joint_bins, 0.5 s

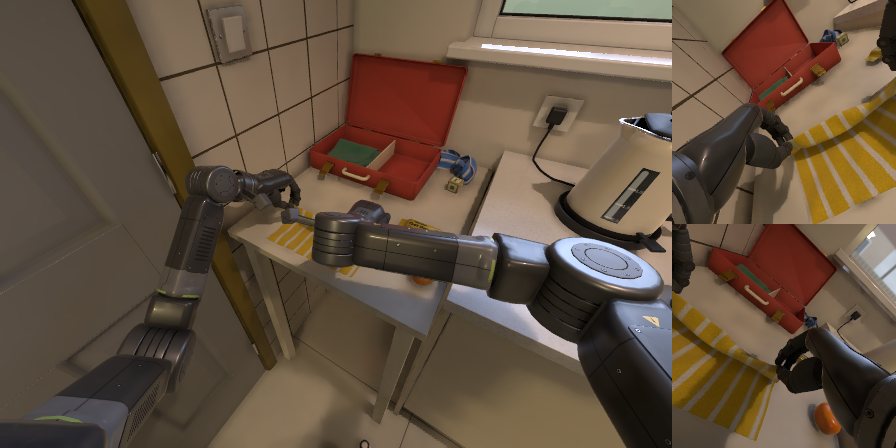R joints 85 2 -91 89 24 -97 99, 556 70 898, 33 -5 -94, 91 -23 33, 0, tips 16 46 121, 24 58 124, 6 56 123, -10 43 56, -22 41 51. L joints 40 23 -2 92 43 -73 -15, 623 265 897, 29 -16 -94, -87 35 -33, 0, tips 16 -44 122, 23 -58 124, 6 -57 124, -10 -42 56, -22 -42 51. Torso joints 242. Base. Head 13 38. Camera 121 22 1336, 71 18 -68, 23 -97 -2

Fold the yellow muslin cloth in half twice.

127 127 125 131 125 126 132 0 128 128 128 128 128 128 128 128 128 128 128 128 128 128 128 122 129 131 133 129 131 127 0 128 128 128 128 128 128 128 128 128 128 128 128 128 128 128 128 128 128 128 128 128
